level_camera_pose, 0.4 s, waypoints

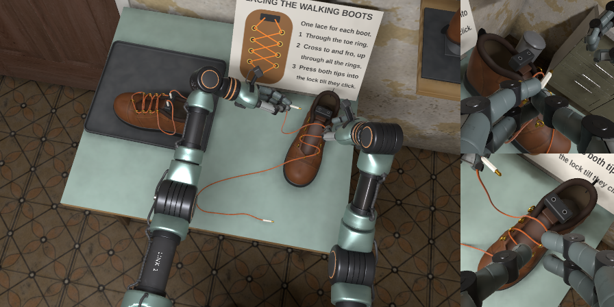R 283 1153 525, -22 84 49, 87 -5 48, 8, tips 0 -13 145, 12 12 147, -12 12 146. L 159 1179 599, 91 41 -9, 12 -46 -88, 0, tips 0 3 146, 12 -5 147, -12 -4 147. Base. Camera 2144, 1 93 36, 100 -1 0
R571788381478584549587495548008t500500500i500500500m500500500 L540795400591541491512454412000t500500500i500500500m500500500 B500500500

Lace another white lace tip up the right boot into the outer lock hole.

R560786385473583549585496553009 L542796399594534493504471404000t500495498i500505498m500504499
